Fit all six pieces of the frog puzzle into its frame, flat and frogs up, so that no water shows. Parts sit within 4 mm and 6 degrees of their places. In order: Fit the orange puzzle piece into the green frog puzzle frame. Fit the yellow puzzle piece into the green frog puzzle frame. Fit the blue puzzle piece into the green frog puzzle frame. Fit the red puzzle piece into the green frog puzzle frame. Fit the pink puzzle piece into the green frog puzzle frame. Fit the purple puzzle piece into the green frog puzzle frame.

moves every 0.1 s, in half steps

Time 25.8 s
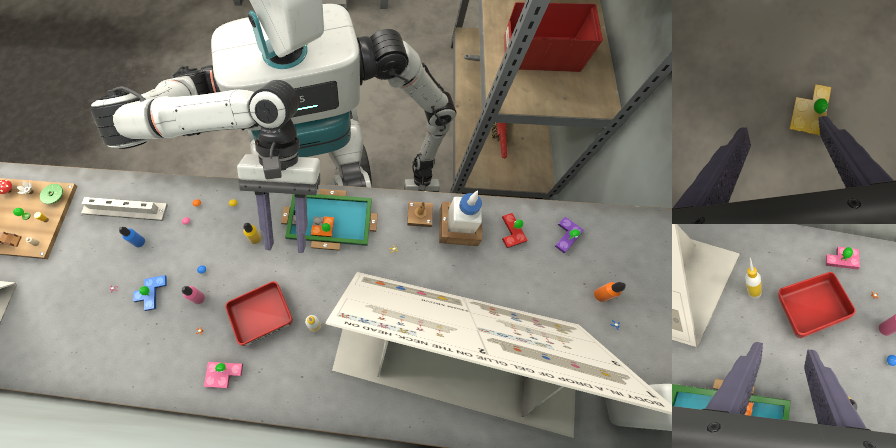C566 R463679318494584446401500511050e396641366 L559891427499590457400500503080e561755455

L480502502500512500500
L460502502502522499470
L452504493502524499500
L456508484501522502460
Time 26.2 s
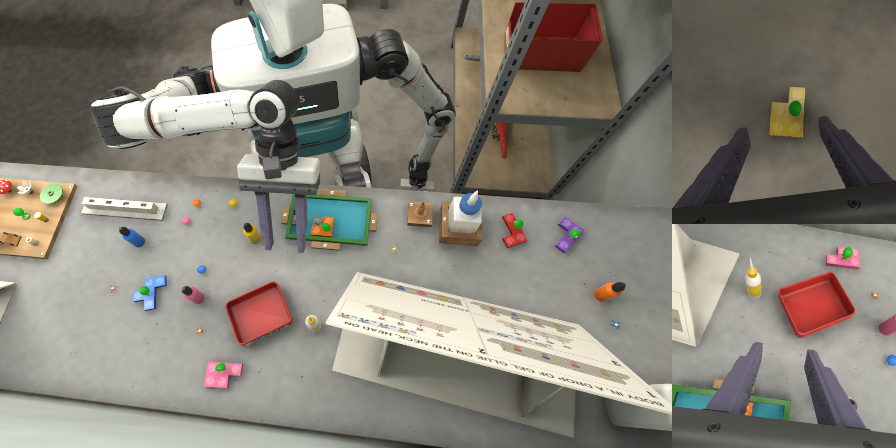C566 R463679318494584446401500511050e396641366 L552892427494591459401501516080e561755455

L467510475501516502460
L481512474500510500470
L489510476500506500500
L495508484
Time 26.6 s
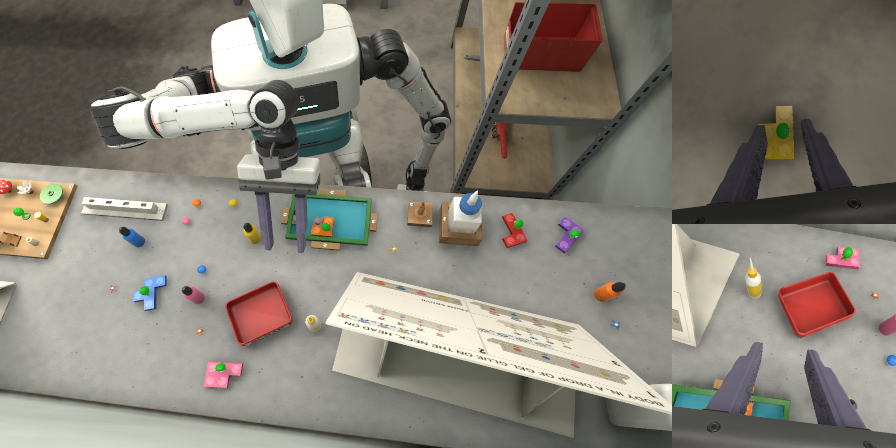C566 R463679318494584446401500511050e396641366 L547894421490591459403500525040e557758450

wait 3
L500500500
hold
hold
L500500500500500500464
hold
hold
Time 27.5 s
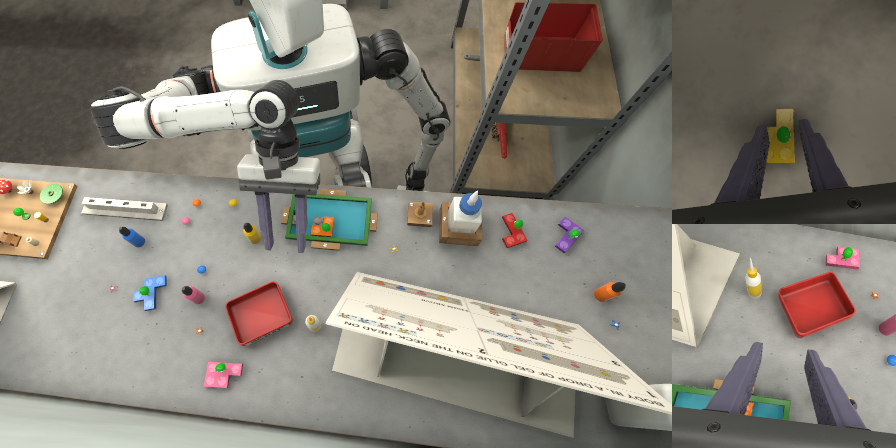C566 R463679318494584446401500511050e396641366 L547895420490591460403500525036e557758450

hold
hold
hold
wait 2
R500498500 L500498500
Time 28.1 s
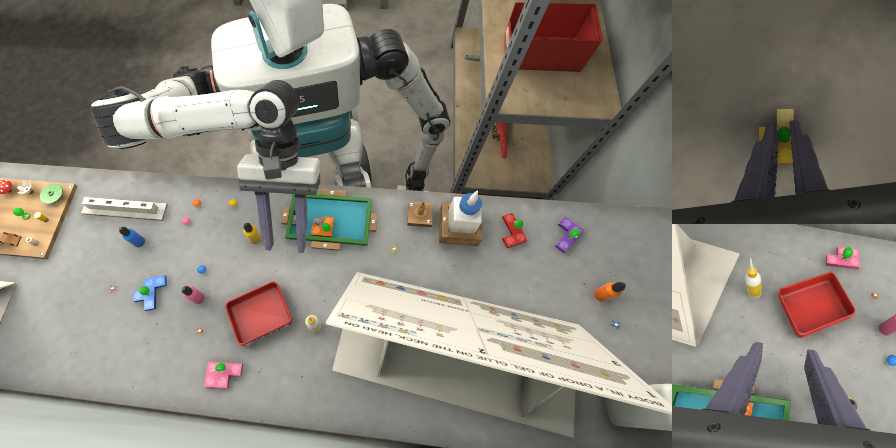C566 R463679318494584446401500511050e396641366 L547895420490591460403500525015e557758450

R500490500e498490501 L500490500e499492498
R500480500e498480501 L500480500e496482498
R500472500e499472498 L500472500e497472499
R500466500e500466500 L500464500e500464500
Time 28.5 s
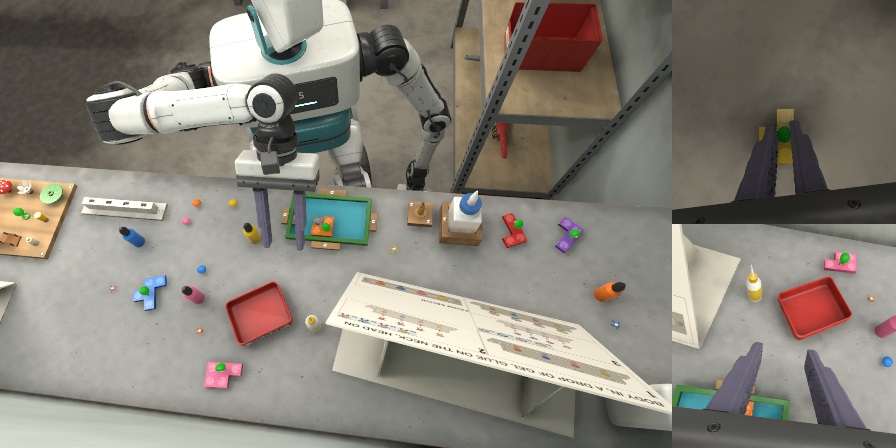C566 R463674318494584446401500511050e396637366 L547890420490591459403500525015e557754449

R500456500e501458502 L500454500e506456503
R500448500e502454503 L500448500e514448508
R500450500e501456502 L498450501e510452506
R500454500e500458500 L500454500e505454501
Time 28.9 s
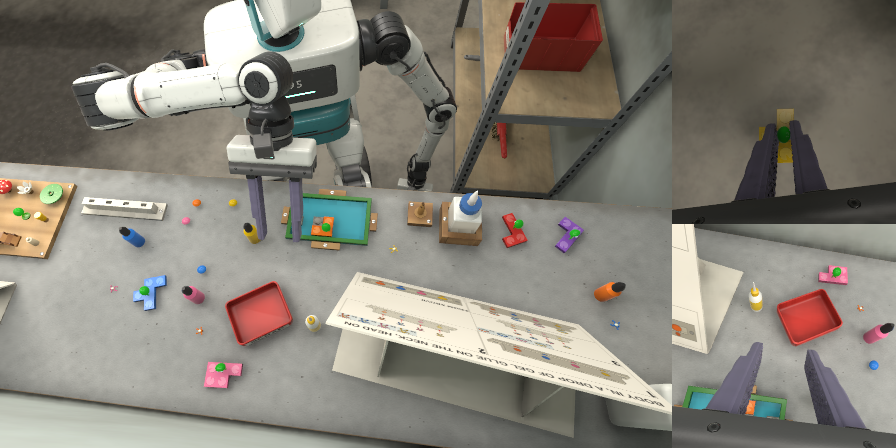C566 R463665318494584446401500511050e396627366 L547881420490591460403500525015e559743451

R500460500e500458500 L499456498e502458499
R500460500e498458501 L501458497e500460500
R500462500e497460499 L500462500e496462498
R500460500e499460498 L500462500e497462499
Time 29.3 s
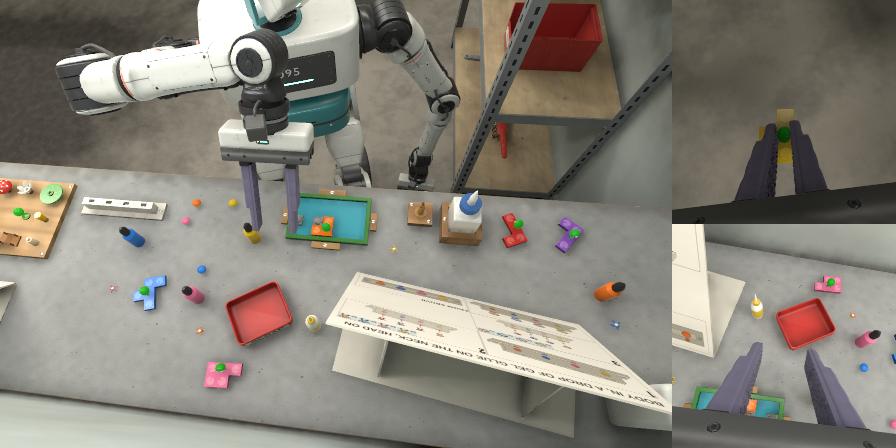C566 R463654318494584446401500511050e396618366 L547870420490591460403500525015e559734451

R502458499e500460500 L499458498e501458502
R500460500e500460500 L500460500e500460500
R500460500e498460501 L500460500e500460500
R500462500e497460499 L500460500e497462499
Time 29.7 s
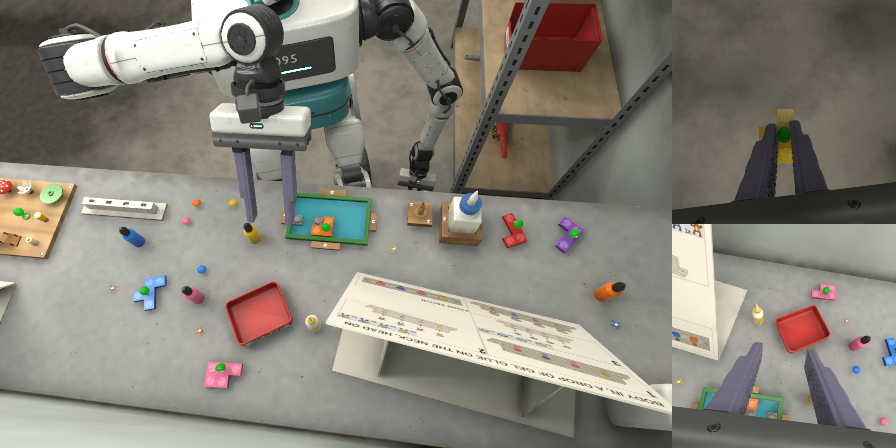C566 R463645318494584446401500511050e396609366 L547861420490591460403500525015e559725451

R500458500e500458500 L501458502e500458500
R500458500e498458501 L498456501e503458501
R500460500e498460501 L499458498e500460500
R500462500e499460498 L500462500e496462498
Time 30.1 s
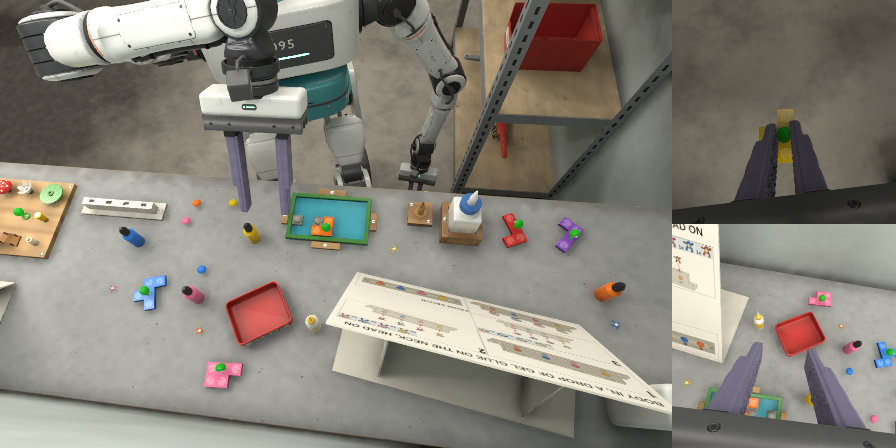C566 R463636318494584446401500511050e396600366 L547852420490591460403500525015e559715451

R500462500e499460498 L500462500e496462498
R500458500e498460501 L500458500e500460500
R500458500e498460501 L500458500e500460500
R500460500e498460501 L500460500e497460499
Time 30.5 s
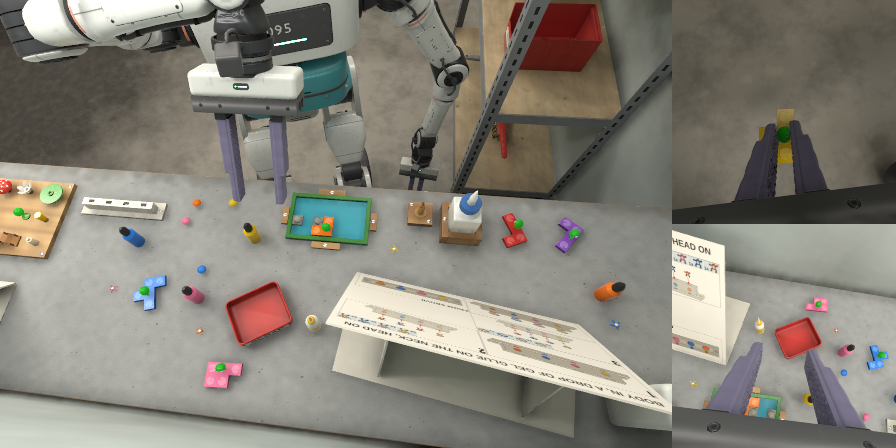C566 R463627318494584446401500511050e396590366 L547843420490591460403500525015e559706451

R500464500e497460499 L500464500e494464497
R500472500e496464498 L500472500e482470492
R500482500e496476498 L500480500e485480495
R500492500
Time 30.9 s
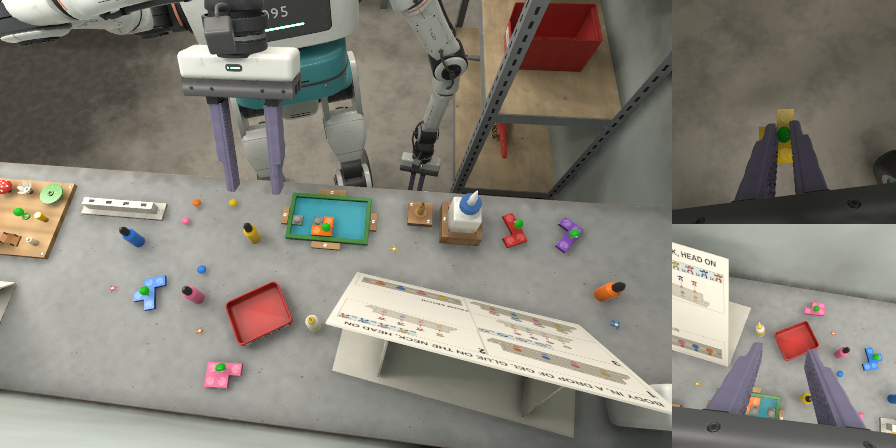C566 R463621318494584446401500511050e396583366 L547836420490591459403500525015e556700449

hold
hold
hold
hold
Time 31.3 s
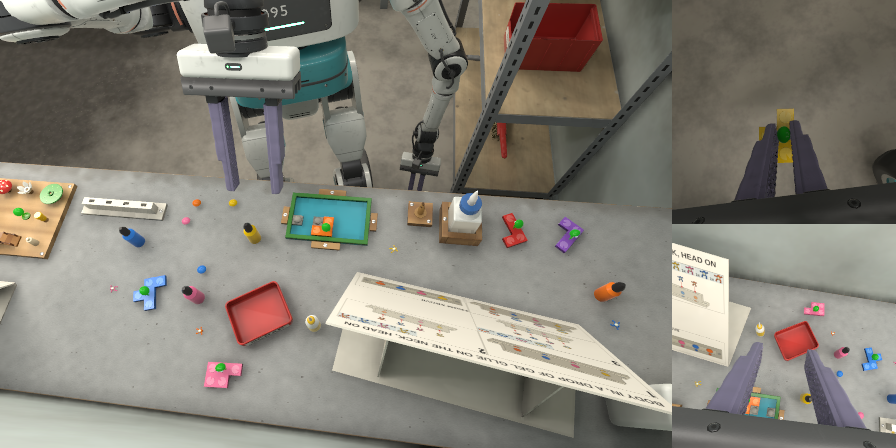C566 R463620318494584446401500511050e396583366 L547836420490591460403500525015e557700450

R489508497500494500500 L493490483501502506500
R475520493500486500500 L485478465505506513500
R461534488503478501500 L477462451512514516500
R453544486503472501500 L470446444517518518500
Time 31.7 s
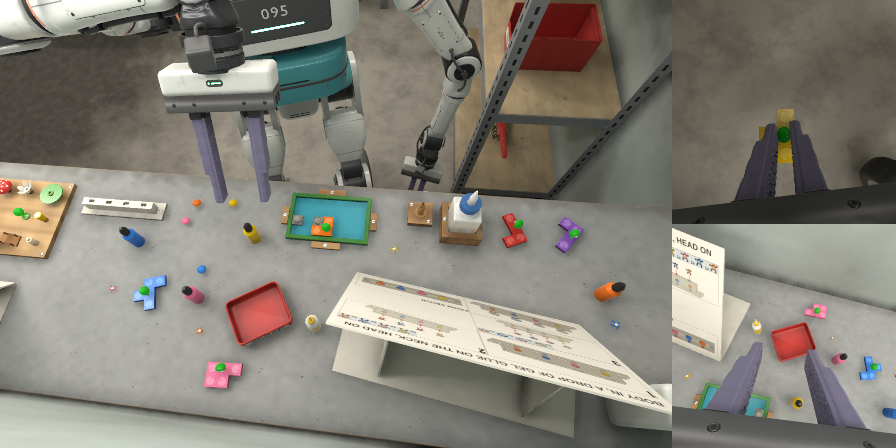C566 R457626316500584446400499498050e387586364 L543830412479592466406489531015e563695444

R448548486503470501500 L467432447520522514500
R445550485505468501500 L467418454520526511500
R443552485505466501500 L470408464521530504500
R440554484504466502500 L478402474520532495500e548416443
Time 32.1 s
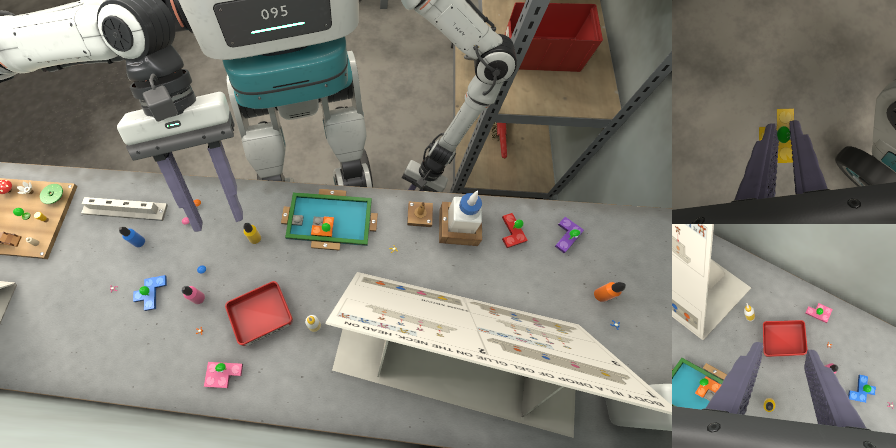C566 R446636313511586450403499476050e368597364 L537815403469594483413479545015e577680428

R441552486504466502500 L476398482518530492500e540424465
R441552486505466501500 L479396484516530488500e534430478
R441554486505466501500 L482394485510528485500e529438486
R441554486504466502500 L485394486507524484500
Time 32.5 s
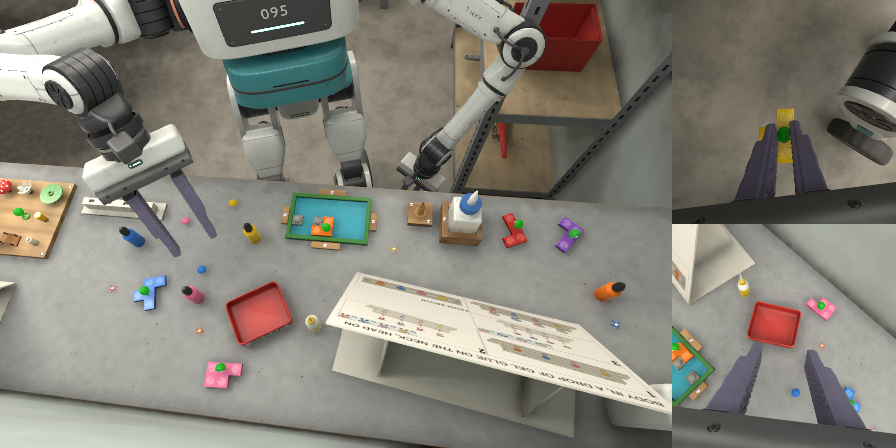C566 R433648310523587457413499452050e352610368 L533791399477597500423482561015e585664423

R440554484502466503500 L487394485504522484500
R439554482504466502500 L487394485500520484500
R439554482504466502500 L485394486498518485500
R440554484501464502500 L484396484497516488500e508458491
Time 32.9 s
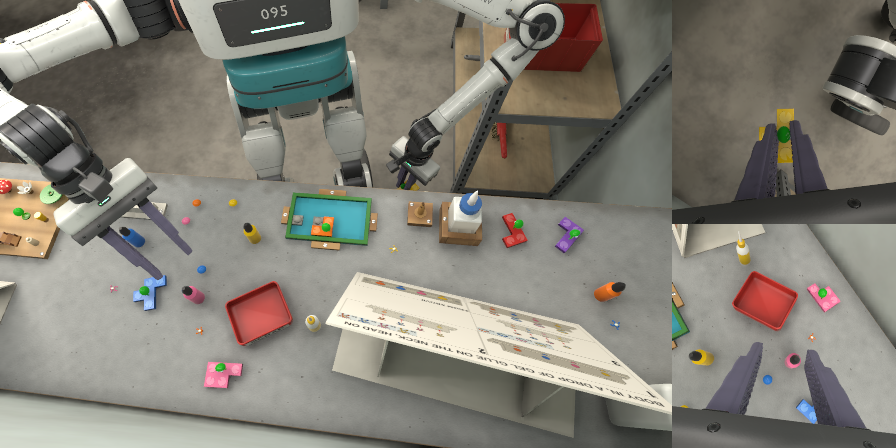C566 R418662305533589468431499428050e342620374 L530765395491600503432492573015e589654423

R438554485501464502500 L481396483497514490500
R436554486502466503500 L477396483496516493500
R437554488502466503500 L474396483498516497500
R437554490502466503500 L472396484503518501500
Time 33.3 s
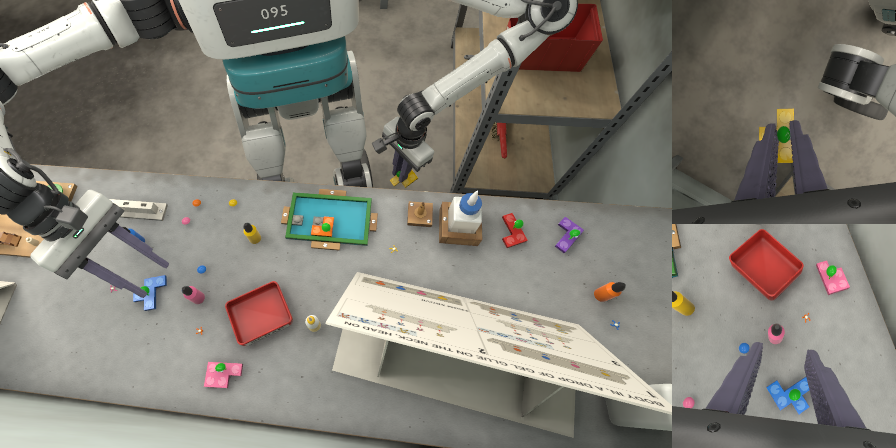C566 R406672302538590477449500414050e338626378 L526744392495600501439497580015e590645422

R440548495501468502500 L469396483506518506500
R449542499501472502500 L468396484507520512500e497456488
R461532500499478503500 L466396485510522517500
R472522500499486503500 L463396484512524521500
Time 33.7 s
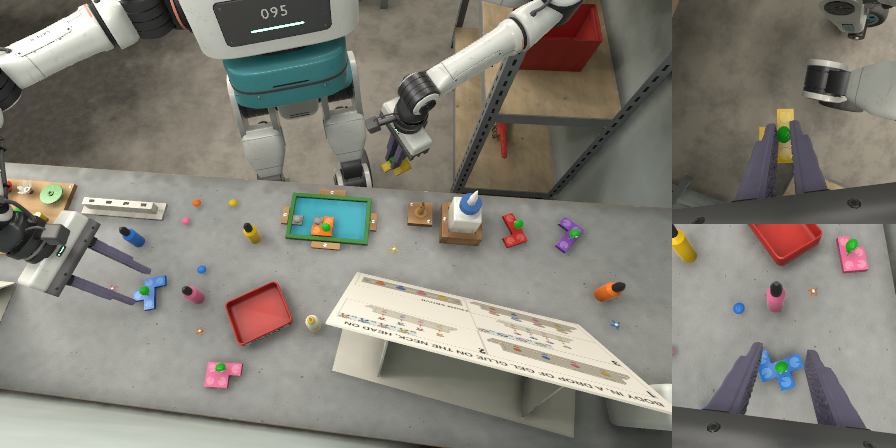C566 R394683302541590487470500405050e337629379 L519718388487599508455487588015e591636421

R484512500500492500500 L463396480514524524500
R496502500500498500500 L462394478513524527500
R500500500 L459396473510524529500
L459400466505524529500
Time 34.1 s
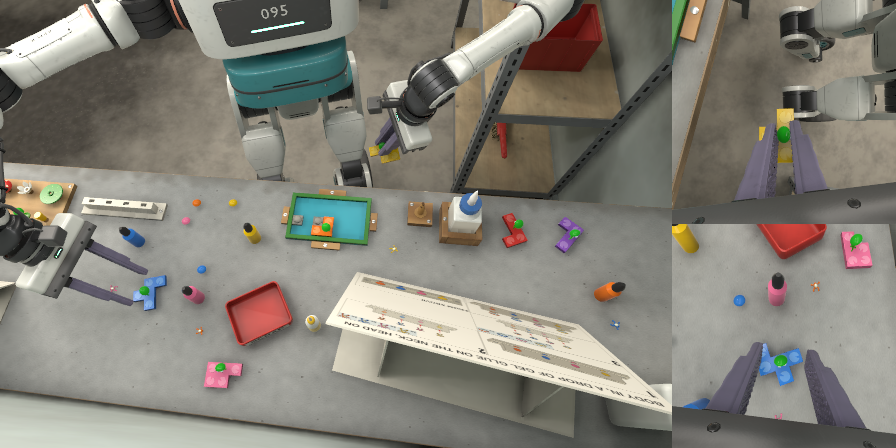C566 R392683302541590488472500404050e337630380 L512698384472594518473474593015e590630418

R500500500 L457408449500524528500e480476461
Re499492503 L452422433492522526500
L449446416481518520500
L451472403473514513500
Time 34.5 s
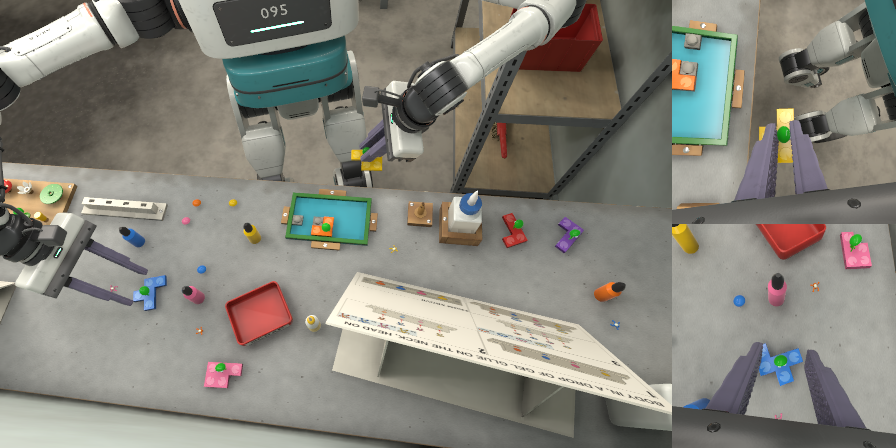C566 R392683302541590488472500404050e336629380 L501681367459589517495479598015e585625408

L459496404472510507500
L466510413471504503500
L476512433475500501500
L483510454481500499500
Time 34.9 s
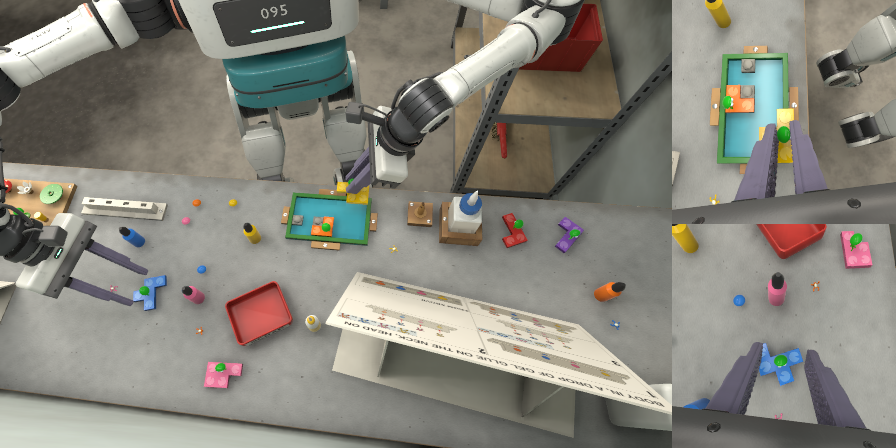C566 R392683302541590488472500404050e336629380 L494682352458591503499496600015e579626399

L491508475
L498504492
hold
hold
